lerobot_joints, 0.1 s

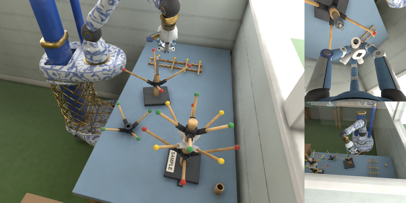R joints 5 33 -46 74 38 102 -142, 477 -176 291, -2 42 -91, -6 90 42, 35, tips 0 -21 146, 25 11 153, -25 11 153. Torso joints 457. Base. Camera 469 -1070 819, -4 70 -71, 100 7 1
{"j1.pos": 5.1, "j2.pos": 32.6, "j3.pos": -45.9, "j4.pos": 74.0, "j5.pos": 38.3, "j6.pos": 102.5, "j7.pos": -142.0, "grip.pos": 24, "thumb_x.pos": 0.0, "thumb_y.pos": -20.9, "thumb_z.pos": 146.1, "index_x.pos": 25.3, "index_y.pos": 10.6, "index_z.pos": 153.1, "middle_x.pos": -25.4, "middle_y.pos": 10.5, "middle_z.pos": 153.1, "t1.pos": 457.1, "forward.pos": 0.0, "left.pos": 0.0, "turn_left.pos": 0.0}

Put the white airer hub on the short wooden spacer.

{"j1.pos": 14.6, "j2.pos": 33.9, "j3.pos": -41.4, "j4.pos": 67.0, "j5.pos": 35.1, "j6.pos": 108.3, "j7.pos": -147.8, "grip.pos": 14, "thumb_x.pos": 0.0, "thumb_y.pos": -21.1, "thumb_z.pos": 146.1, "index_x.pos": 10.6, "index_y.pos": 8.2, "index_z.pos": 149.5, "middle_x.pos": -10.8, "middle_y.pos": 8.1, "middle_z.pos": 149.5, "t1.pos": 456.2, "forward.pos": 0.2, "left.pos": 0.0, "turn_left.pos": 0.0}
